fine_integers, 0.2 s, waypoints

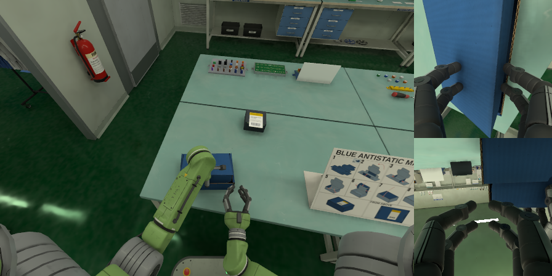R 394 -121 948, 100 -8 0, 8 100 3, 17, tips 18 -17 147, 18 16 147, -18 16 147, -18 -17 147. L 478 18 936, 32 0 -95, -95 0 -32, 62, tips 18 37 147, 18 -41 146, -18 -41 146, -18 38 147. Base. Head 0 52. Camera 107 -1 1658, 62 0 -78, 0 -100 0
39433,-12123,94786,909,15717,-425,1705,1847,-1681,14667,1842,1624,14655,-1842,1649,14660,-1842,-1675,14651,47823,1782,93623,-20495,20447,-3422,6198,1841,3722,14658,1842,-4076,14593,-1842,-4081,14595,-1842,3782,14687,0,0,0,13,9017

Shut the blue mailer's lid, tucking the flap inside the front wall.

39384,-12119,94781,941,15732,-431,1722,1843,-1668,14663,1842,1669,14644,-1842,1625,14653,-1842,-1648,14641,46992,1827,93629,-21097,21043,-2381,6207,1841,3922,14658,1842,-3976,14593,-1842,-3981,14595,-1842,3882,14687,33,2,4,32,9016
